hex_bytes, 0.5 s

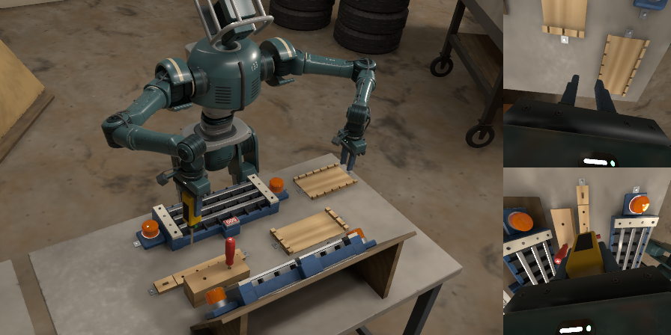R -101 1016 1106, 0 100 0, -67 0 74, 42. L 414 1113 1478, 1 100 0, -43 0 90, 30. Base. Camera 1296, 4 61 79, 100 -7 0

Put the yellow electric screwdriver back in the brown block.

8D541E9258067FF9FBB5D800800800800800800B93800800800
